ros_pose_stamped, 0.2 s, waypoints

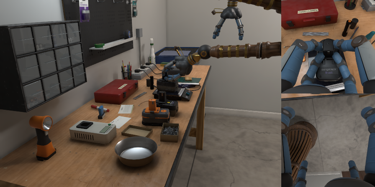R 456 -580 350, 5 0 -100, -75 -66 -4, 195, tips 0 -110 179, 109 0 179, 0 109 179, -109 0 179. L 804 -304 140, 82 -15 -55, 25 -76 59, 33, tips 0 29 177, 23 -5 176, 3 -24 177, -25 4 177. Camera 449 1108 520, 34 -88 -32, -94 -34 -5
right_pose: {position: {x: 0.4562, y: -0.5800, z: 0.3500}, orientation: {x: -0.910, y: 0.413, z: -0.023, w: 0.009}}
right_gripper: {position: 0.1954}
right_thumb: {thumb_x: 0.0000, thumb_y: -0.1096, thumb_z: 0.1789}
right_index: {index_x: 0.1094, index_y: 0.0000, index_z: 0.1790}
right_middle: {middle_x: 0.0000, middle_y: 0.1094, middle_z: 0.1790}
right_ring: {ring_x: -0.1094, ring_y: 0.0000, ring_z: 0.1790}
left_pose: {position: {x: 0.8040, y: -0.3036, z: 0.1403}, orientation: {x: 0.839, y: 0.261, z: 0.422, w: 0.223}}
left_gripper: {position: 0.0332}
left_thumb: {thumb_x: 0.0000, thumb_y: 0.0289, thumb_z: 0.1771}
left_index: {index_x: 0.0226, index_y: -0.0052, index_z: 0.1764}
left_middle: {middle_x: 0.0031, middle_y: -0.0240, middle_z: 0.1766}
left_ring: {ring_x: -0.0254, ring_y: 0.0040, ring_z: 0.1767}

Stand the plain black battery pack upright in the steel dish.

right_pose: {position: {x: 0.4560, y: -0.5799, z: 0.3500}, orientation: {x: -0.910, y: 0.413, z: -0.024, w: 0.009}}
left_pose: {position: {x: 0.8041, y: -0.3032, z: 0.1440}, orientation: {x: 0.839, y: 0.261, z: 0.422, w: 0.223}}
left_gripper: {position: 0.0187}
left_thumb: {thumb_x: 0.0000, thumb_y: 0.0099, thumb_z: 0.1662}
left_index: {index_x: 0.0016, index_y: 0.0128, index_z: 0.1624}
left_middle: {middle_x: -0.0059, middle_y: 0.0010, middle_z: 0.1616}
left_ring: {ring_x: 0.0006, ring_y: -0.0080, ring_z: 0.1607}
